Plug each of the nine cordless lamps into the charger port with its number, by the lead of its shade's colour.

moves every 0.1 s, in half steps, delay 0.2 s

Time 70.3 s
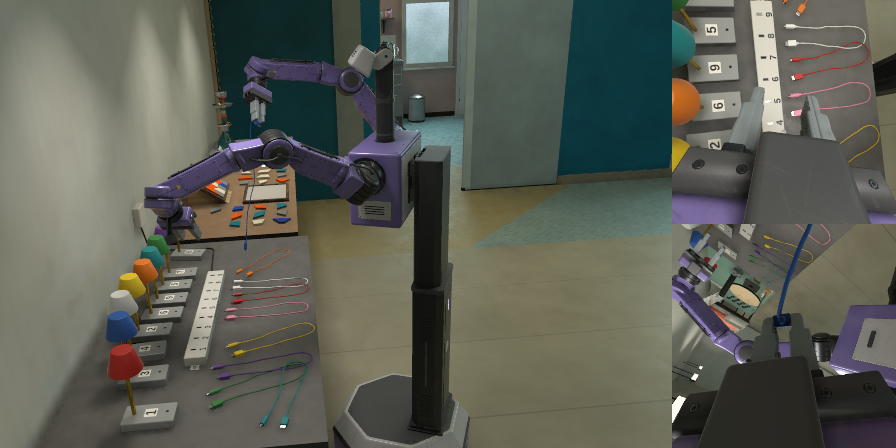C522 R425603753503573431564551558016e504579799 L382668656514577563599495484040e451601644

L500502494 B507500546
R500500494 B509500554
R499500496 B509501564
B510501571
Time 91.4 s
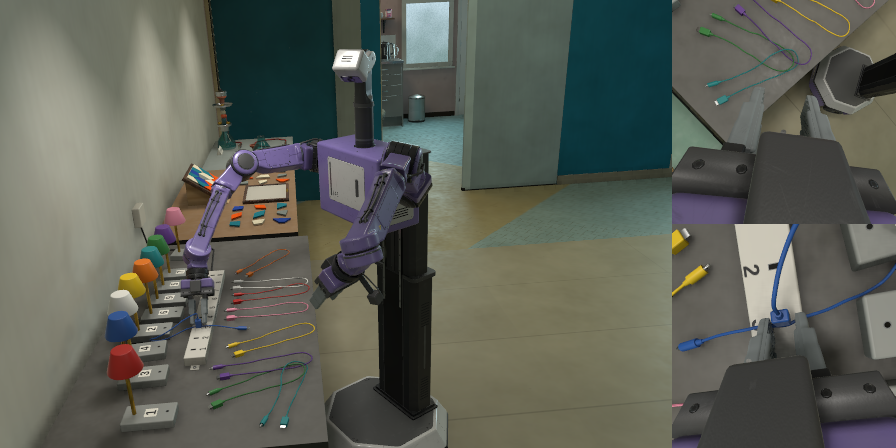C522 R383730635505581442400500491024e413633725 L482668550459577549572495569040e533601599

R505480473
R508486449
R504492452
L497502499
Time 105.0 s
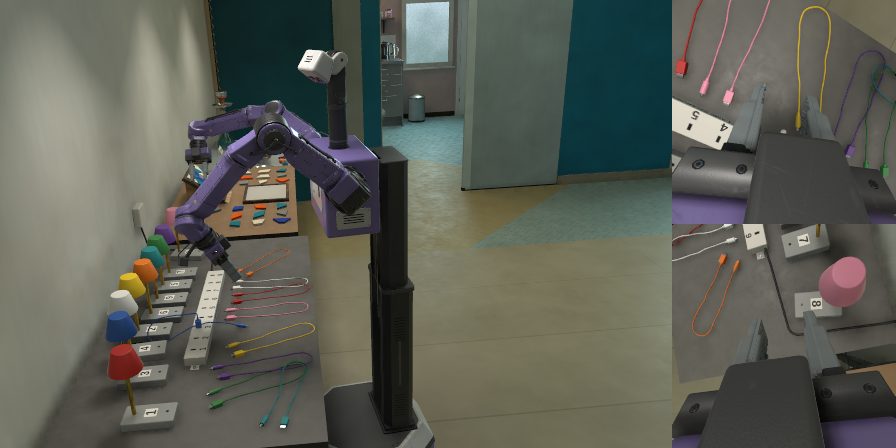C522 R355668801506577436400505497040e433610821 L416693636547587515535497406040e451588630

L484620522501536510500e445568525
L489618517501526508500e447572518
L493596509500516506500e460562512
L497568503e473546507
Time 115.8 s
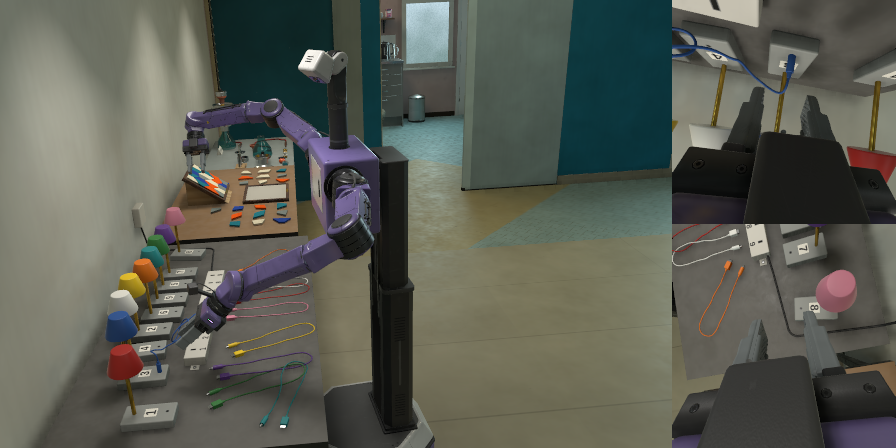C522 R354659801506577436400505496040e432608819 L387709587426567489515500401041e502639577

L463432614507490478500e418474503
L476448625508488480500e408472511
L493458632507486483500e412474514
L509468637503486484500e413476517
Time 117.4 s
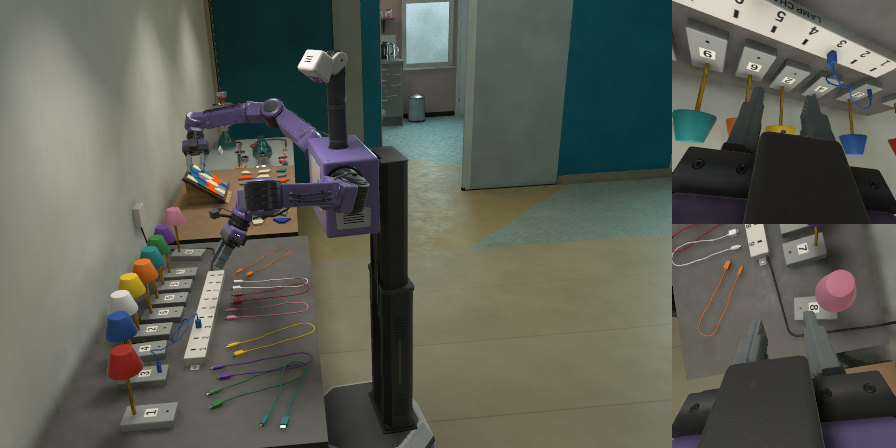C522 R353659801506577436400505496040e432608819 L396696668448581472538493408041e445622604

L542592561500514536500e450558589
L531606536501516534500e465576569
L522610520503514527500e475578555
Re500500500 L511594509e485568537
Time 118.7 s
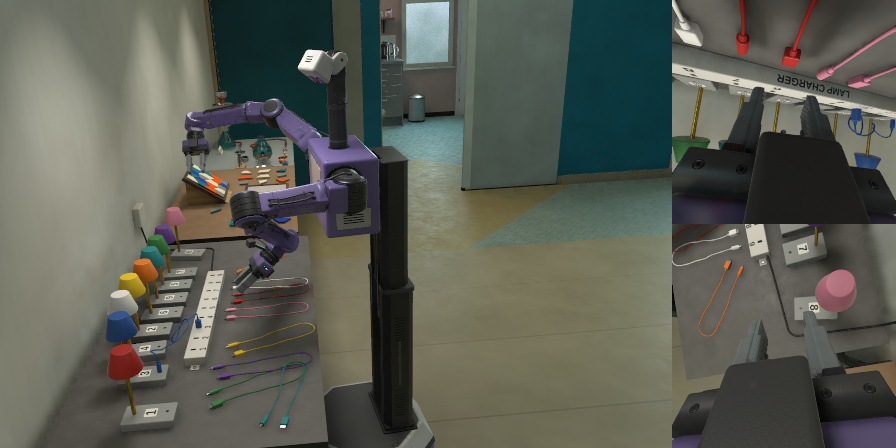C522 R353659801506577436400505496040e432608819 L405725683426563477529500404041e430640631

L492552496e500530506
L497542497499502498500e501524502
L497530499
L500518500
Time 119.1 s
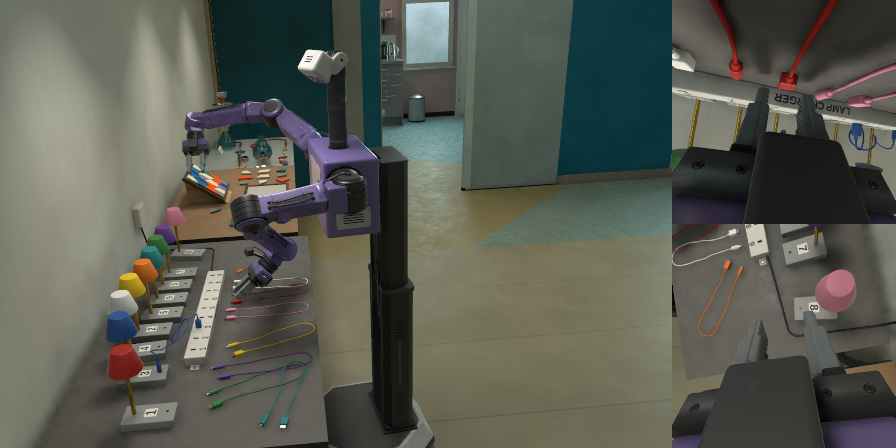C522 R353659801506577436400505496040e432608819 L404734683427564478529500404032e430644633

L500510500
hold
hold
hold
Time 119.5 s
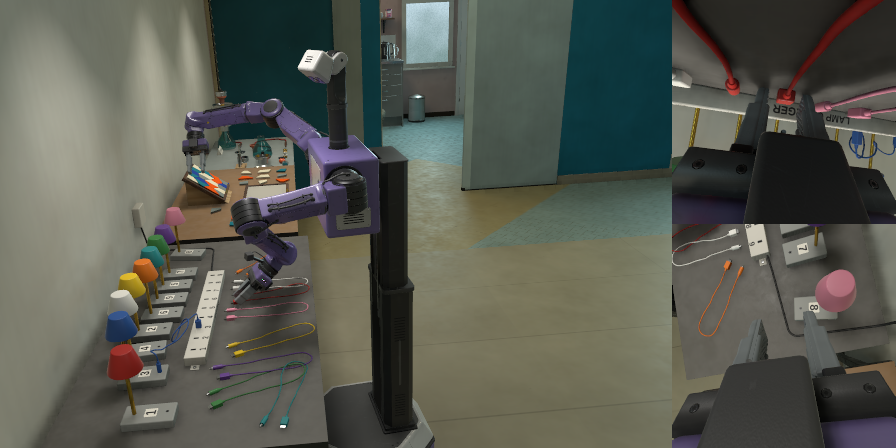C522 R353659801506577436400505496040e432608819 L404737683427565478528499404032e430646633

L500500500502500499469
hold
hold
hold
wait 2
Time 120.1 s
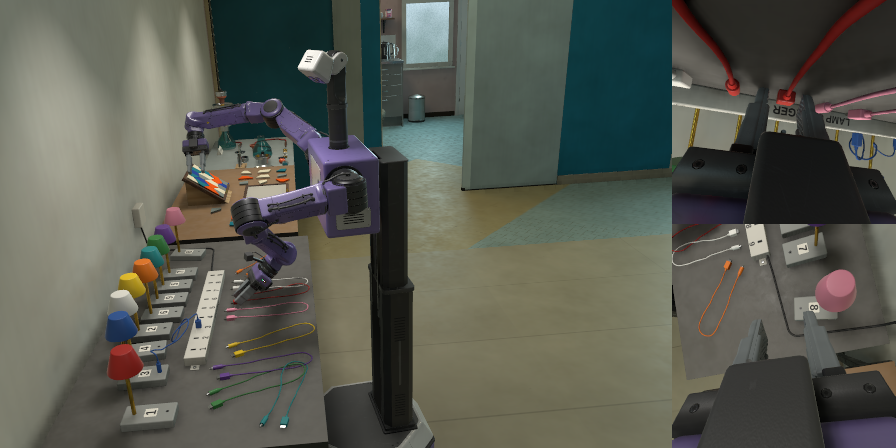C522 R353659801506577436400505496040e432608819 L404737683427565479528500404032e430646633

hold
hold
L500486500
L500464500
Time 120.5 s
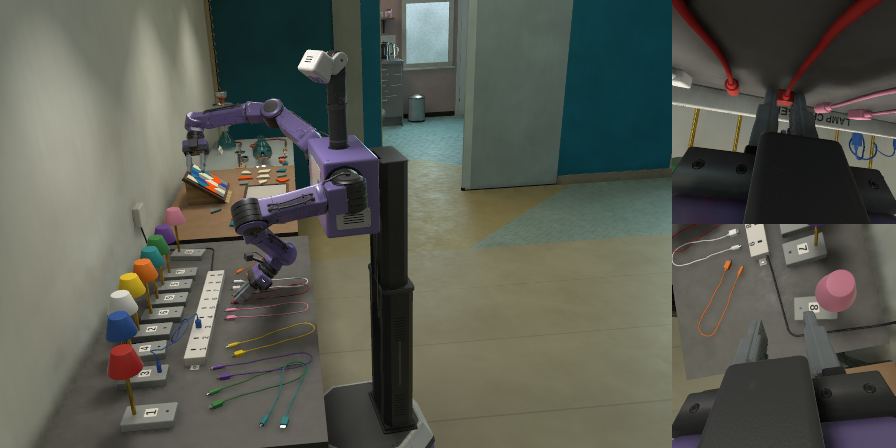C522 R353659801506577436400505496040e432608819 L404737683427565479528500404016e430646633

L497430503502498499500e502456480
Re500500500 L496398506504496499500e505436471
L493374509505494496500e510420467
L489364512507492495500e514414466
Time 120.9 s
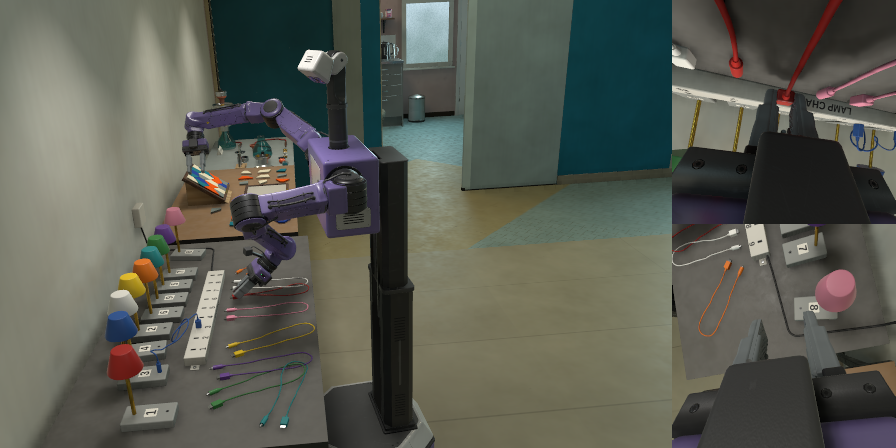C522 R353659801506577436400505496040e432608819 L403728683427566479529501404016e430639630

L488360515507492495500e518416473
L488360519509490495500e521420474
L489360518511490494500e526418476
L490360520510488492500e526422478
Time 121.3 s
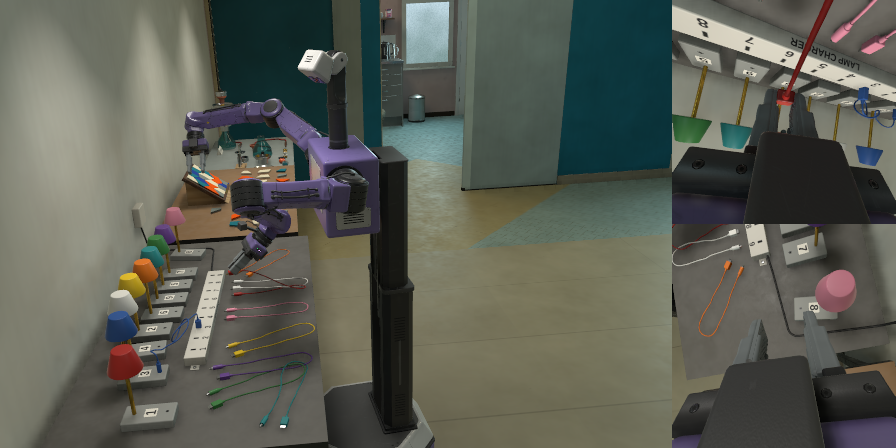C522 R353659801506577436400505496040e432608819 L402708685430568479532504405016e432629626

L493360522510488492500e528424488
L493360523510488492500e529428492
L496360525513488494500e532426495
L500360523513488494500e534430499
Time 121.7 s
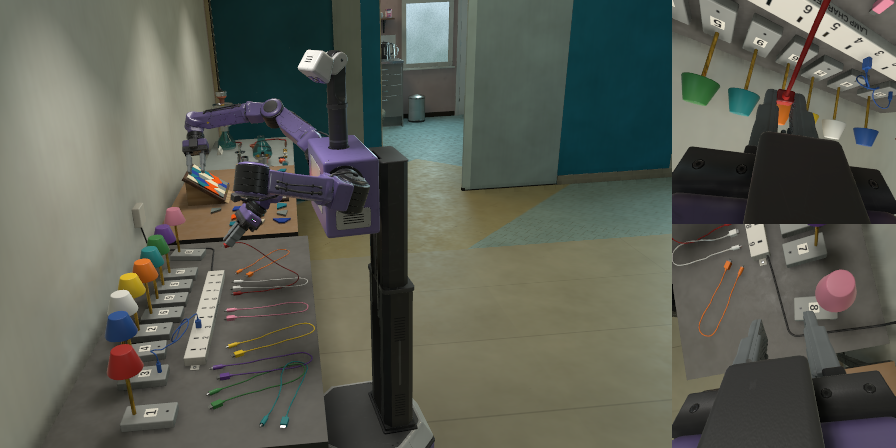C522 R353659801506577436400505496040e432608819 L400685689434572478539508408016e436616622

L504360524513488494500e535430505
L508360523510486492500e536432511
L513360525511488494500e537432515
L517362526511488494500e540434518
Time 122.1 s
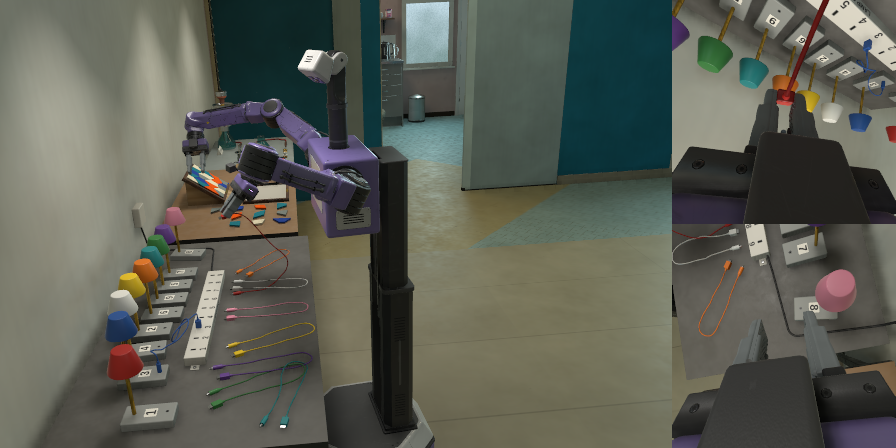C522 R353659801506577436400505496040e432608819 L400662692439576479545512412016e442604622

L522362526513488494500e543434521
L526362525513488494500e546436524
L531362527513488494500e548438528
L535364528513488495500e550440534
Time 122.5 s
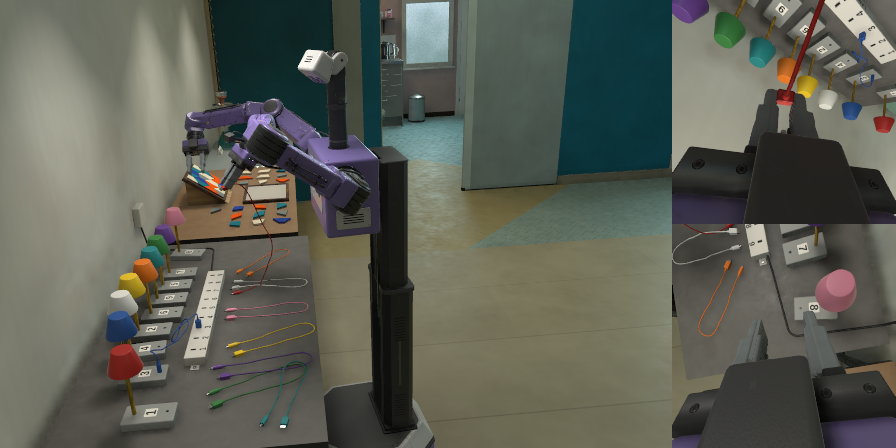C522 R353659801506577436400505496040e432608819 L403636697444580480553517417016e450590626

L540368531513486495500e551442537
L543368534515486495500
L551372537517484494500
L559376543521482493500
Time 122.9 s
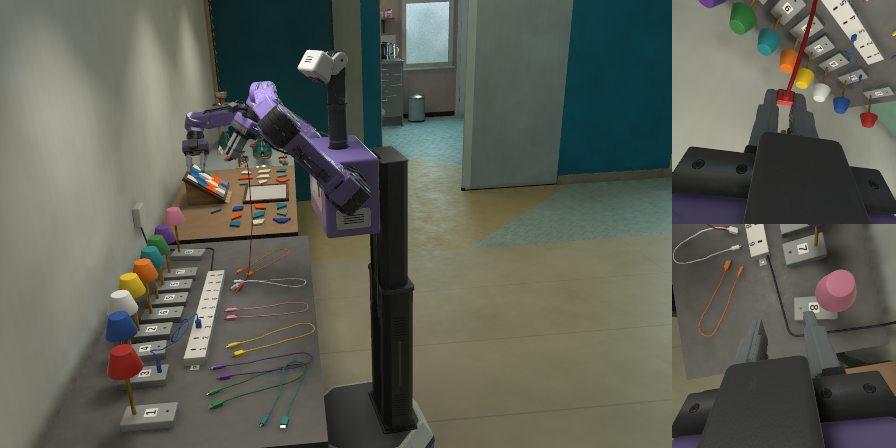C522 R353659801506577436400505496040e432608819 L410614702447583482559521422016e459580631

L562398544525482491500
L560426538527482493500e544472529
L545458527523484494500
L526480514
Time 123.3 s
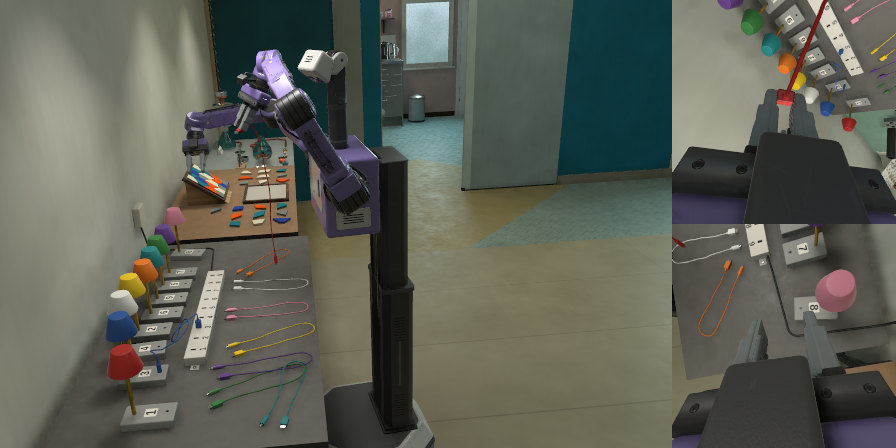C522 R353659801506577436400505496040e432608819 L418597708452587487567527431016e467574638

hold
hold
hold
hold
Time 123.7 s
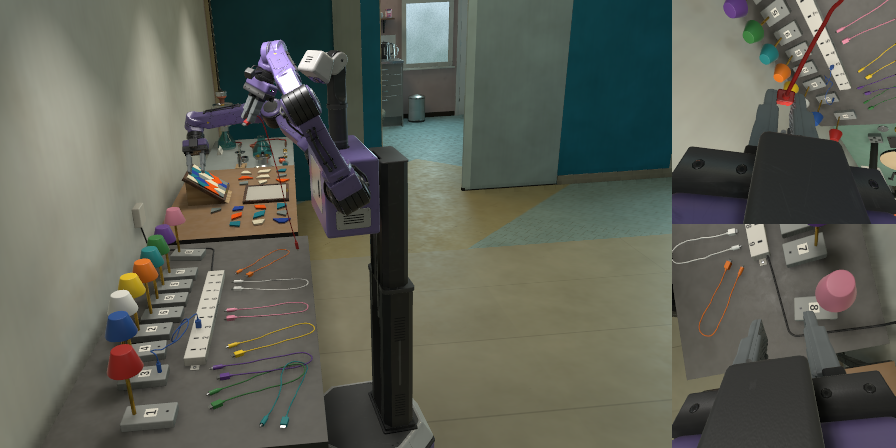C522 R353659801506577436400505496040e432608819 L423593711455589492571531437016e471572640

hold
hold
hold
hold
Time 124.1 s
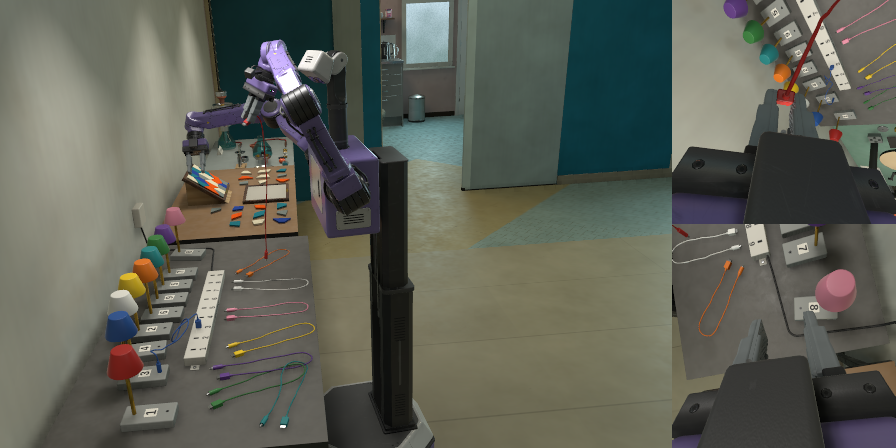C522 R353659801506577436400505496040e432608819 L423593711455589492571531437016e471572640

hold
hold
hold
hold
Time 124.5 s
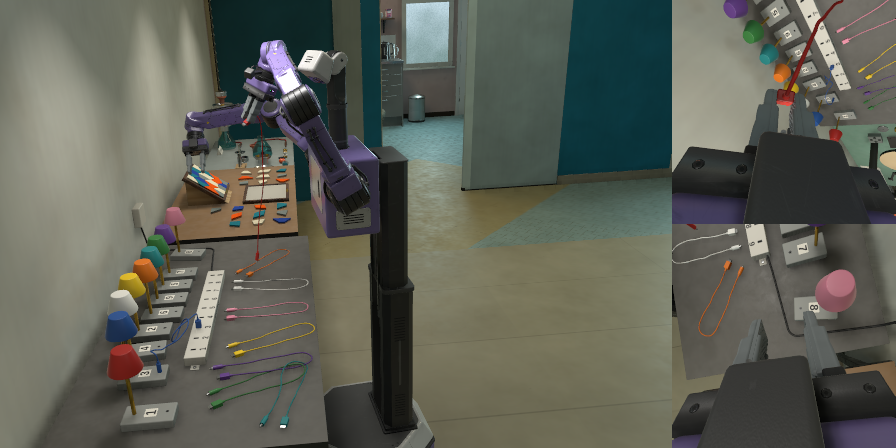C522 R353659801506577436400505496040e432608819 L423593711455589492571531437016e471572640

hold
hold
hold
hold
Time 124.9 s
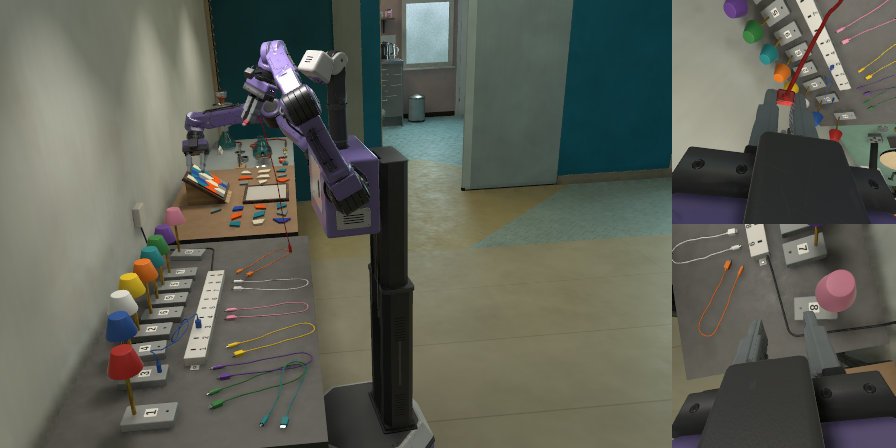C522 R353659801506577436400505496040e432608819 L423593711455589492571531437016e471572640

hold
hold
hold
hold
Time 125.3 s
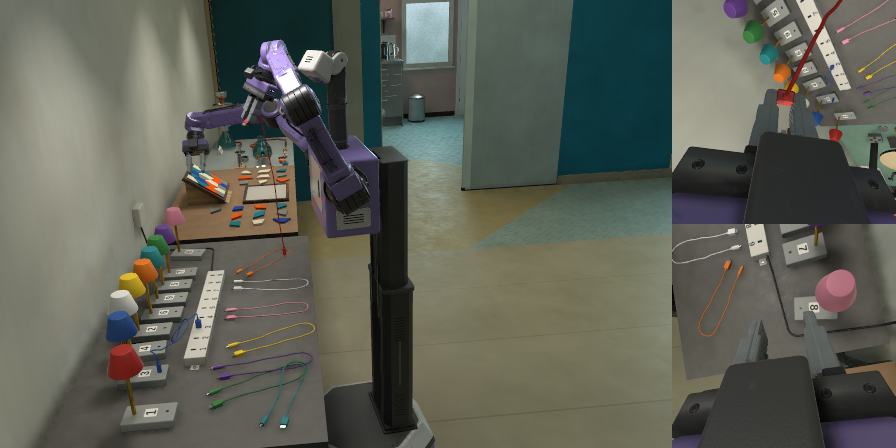C522 R353659801506577436400505496040e432608819 L423593711455589492571531437016e471572640

hold
hold
hold
hold
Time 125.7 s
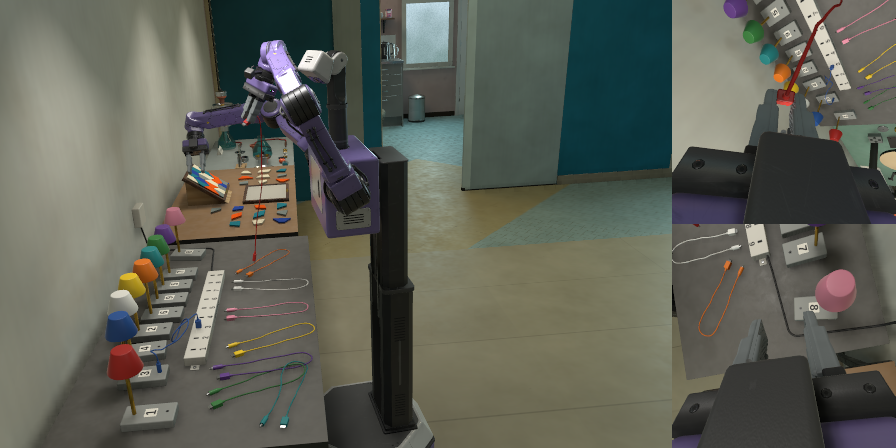C522 R353659801506577436400505496040e432608819 L423593711455589492571531437016e471572640

hold
hold
hold
hold
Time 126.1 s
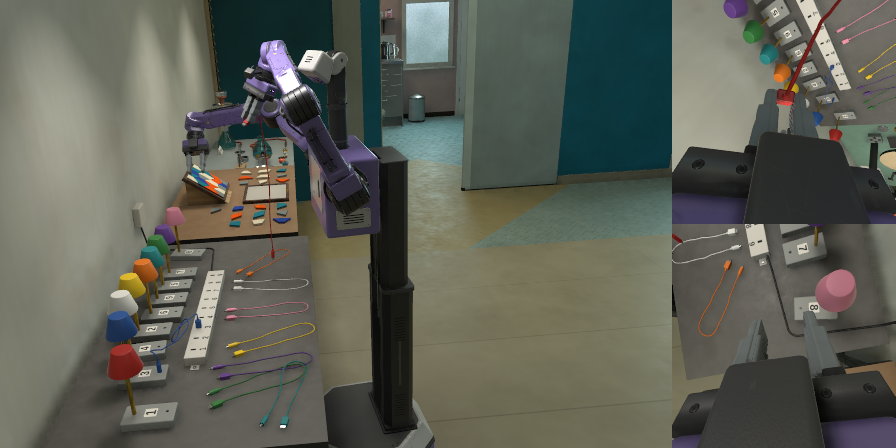C522 R353659801506577436400505496040e432608819 L423593711455589492571531437016e471572640

hold
hold
hold
hold
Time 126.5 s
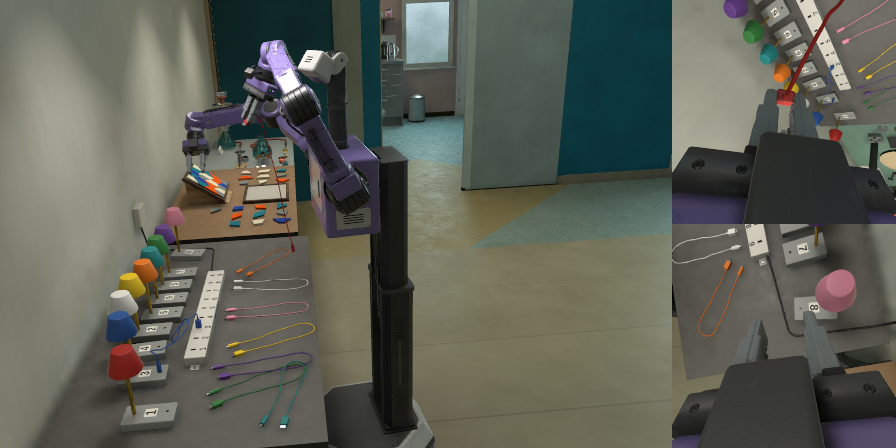C522 R353659801506577436400505496040e432608819 L423593711455589492571531437016e471572640

hold
hold
hold
hold
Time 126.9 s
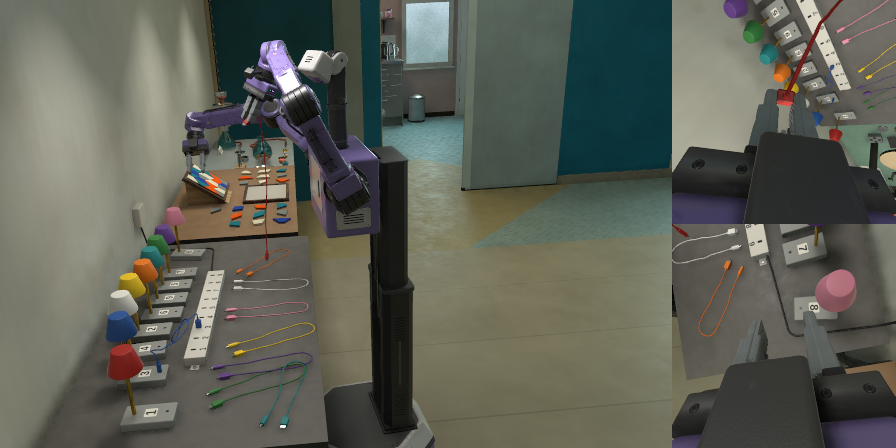C522 R353659801506577436400505496040e432608819 L423593711455589492571531437016e471572640

hold
hold
hold
hold
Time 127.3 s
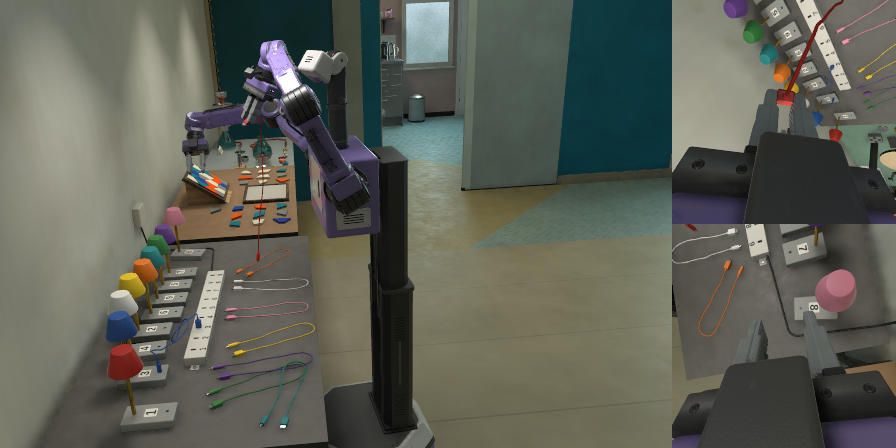C522 R353659801506577436400505496040e432608819 L423593711455589492571531437016e471572640

hold
hold
hold
hold
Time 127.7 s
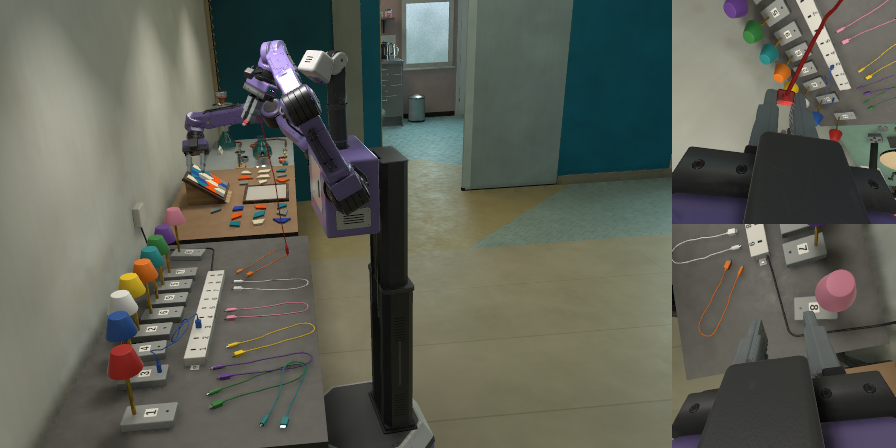C522 R353659801506577436400505496040e432608819 L423593711455589492571531437016e471572640

hold
hold
hold
hold
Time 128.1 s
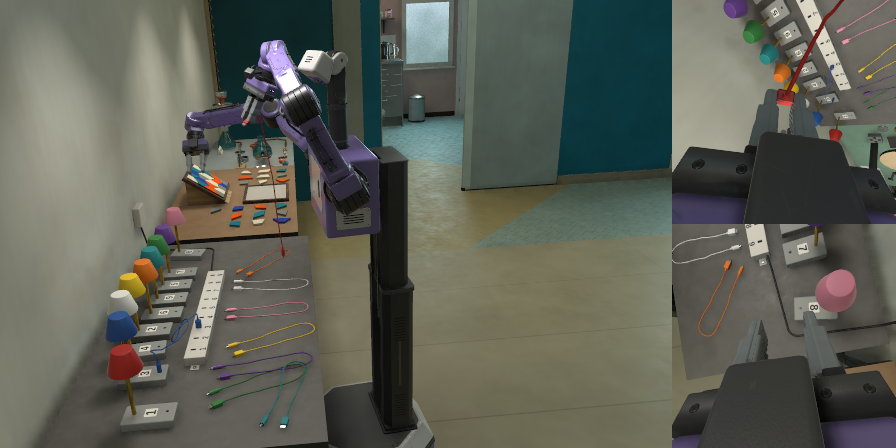C522 R353659801506577436400505496040e432608819 L423593711455589492571531437016e471572640

hold
hold
hold
hold
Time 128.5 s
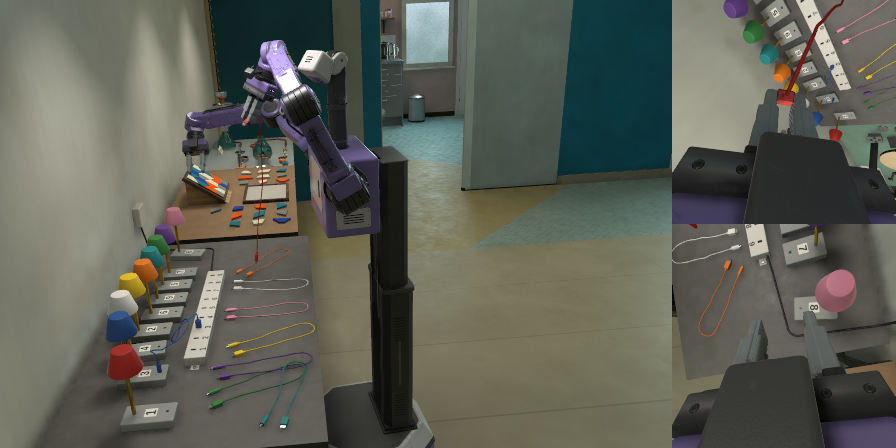C522 R353659801506577436400505496040e432608819 L423593711455589492571531437016e471572640

hold
hold
hold
hold
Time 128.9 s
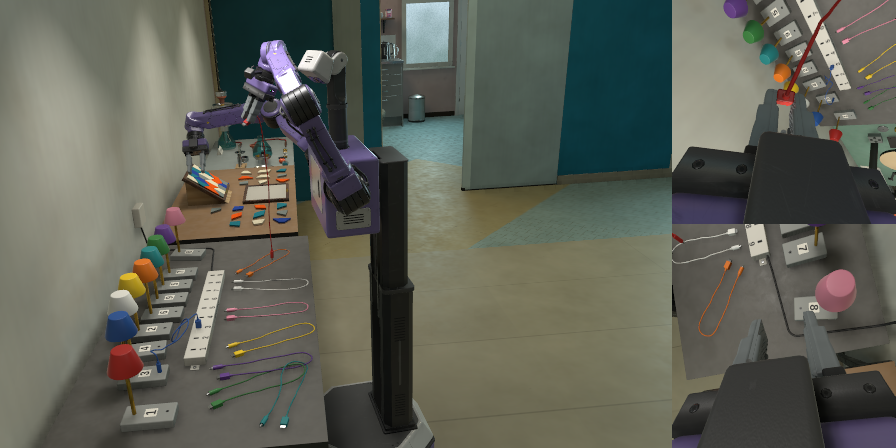C522 R353659801506577436400505496040e432608819 L423593711455589492571531437016e471572640

hold
hold
hold
hold
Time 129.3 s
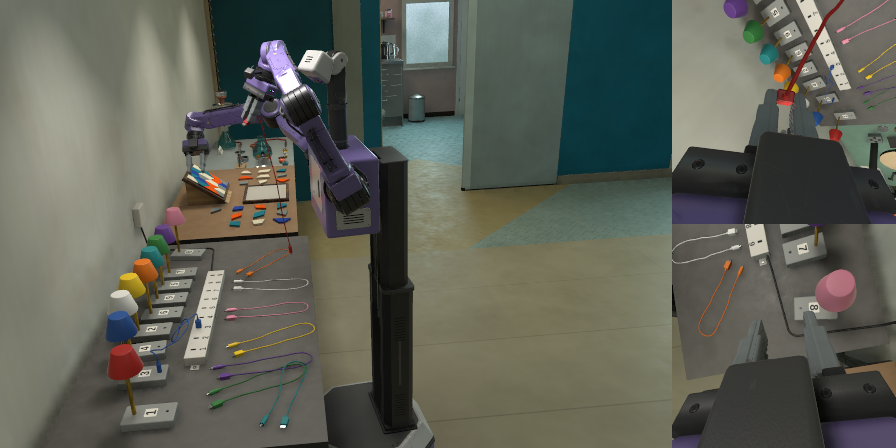C522 R353659801506577436400505496040e432608819 L423593711455589492571531437016e471572640

hold
hold
hold
hold
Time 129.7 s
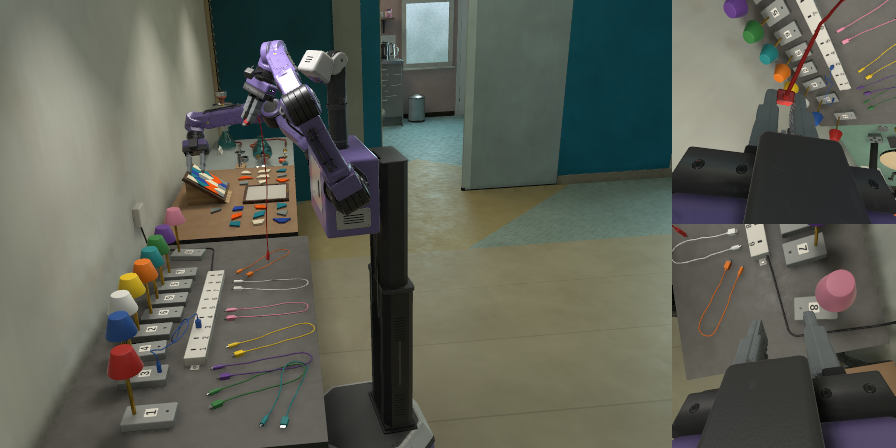C522 R353659801506577436400505496040e432608819 L423593711455589492571531437016e471572640

hold
hold
hold
hold
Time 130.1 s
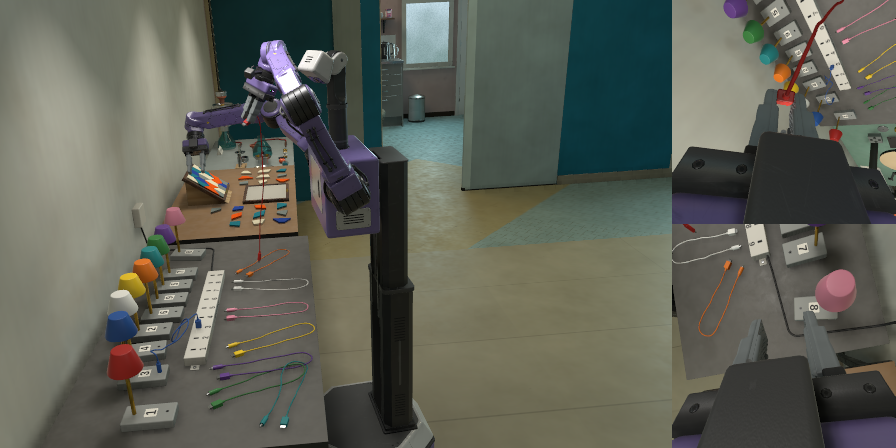C522 R353659801506577436400505496040e432608819 L423593711455589492571531437016e471572640

hold
hold
hold
hold
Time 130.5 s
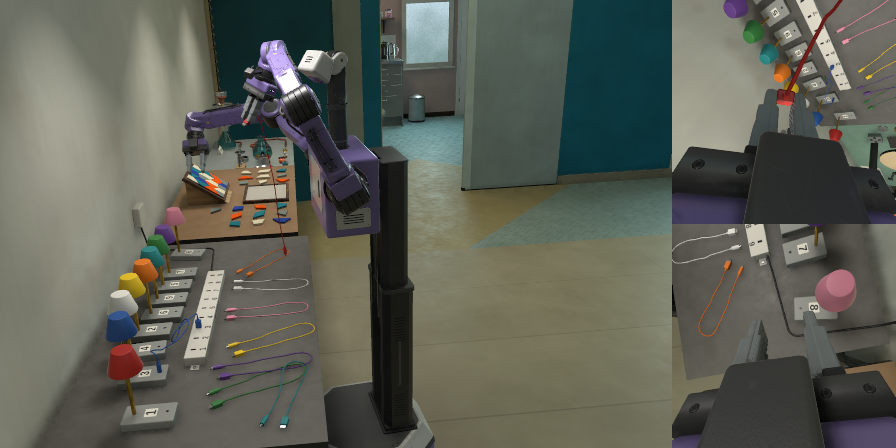C522 R353659801506577436400505496040e432608819 L423593711455589492571531437016e471572640

hold
hold
hold
hold
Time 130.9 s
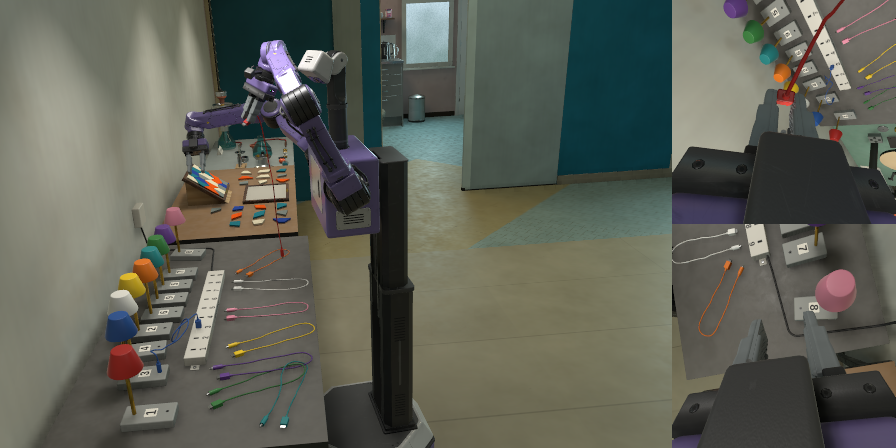C522 R353659801506577436400505496040e432608819 L423593711455589492571531437016e471572640

hold
hold
hold
hold
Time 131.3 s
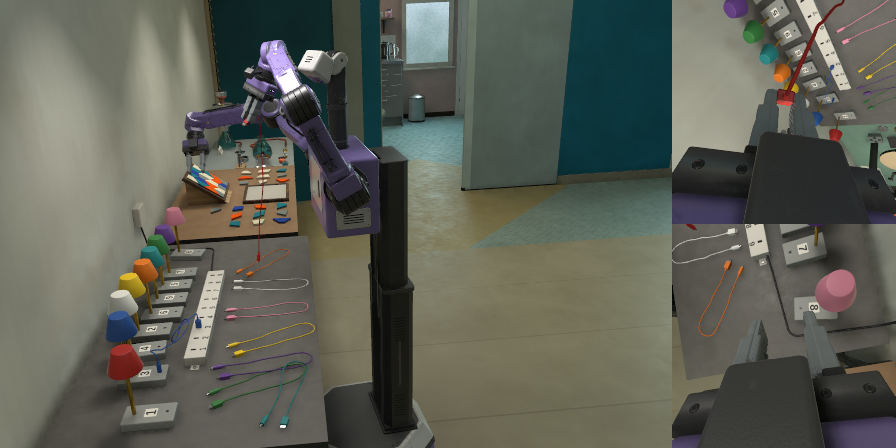C522 R353659801506577436400505496040e432608819 L423593711455589492571531437016e471572640

hold
hold
hold
hold
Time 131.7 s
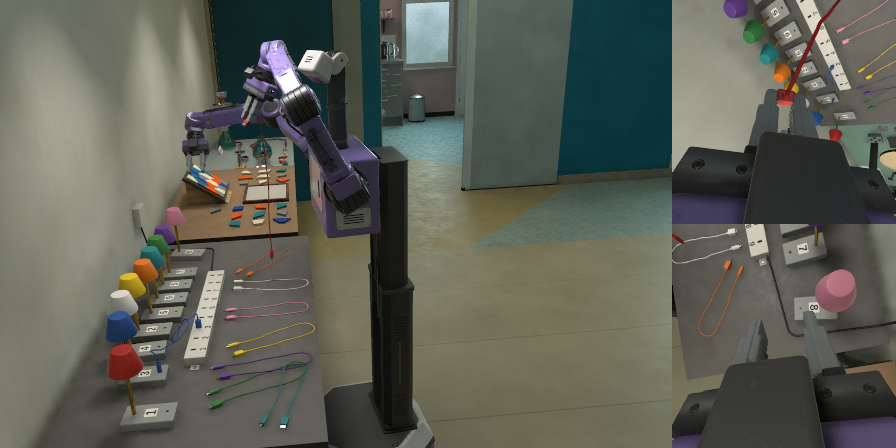C522 R353659801506577436400505496040e432608819 L423593711455589492571531437016e471572640

hold
hold
hold
hold
